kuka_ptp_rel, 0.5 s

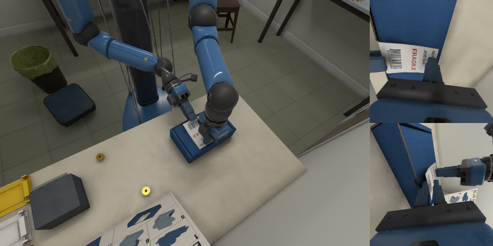R joints -39 -11 99 -58 -39 156, 505 -28 888, 93 5 -37, 37 2 93, 14. L joints -24 36 59 1 -90 -63, 609 -24 879, 8 -5 -100, 100 6 7, 0. Torso joints 720. Base. Camera 773 -260 1453, -40 30 -87, 51 86 6

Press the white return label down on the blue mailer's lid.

R: PTP_REL {A1 -6.02, A2 -4.36, A3 -1.39, A4 -10.28, A5 -2.31, A6 2.51}
L: PTP_REL {A1 0.05, A2 0.06, A3 -0.13, A4 0.03, A5 0.06, A6 -0.05}
L: GRIP(2.1)
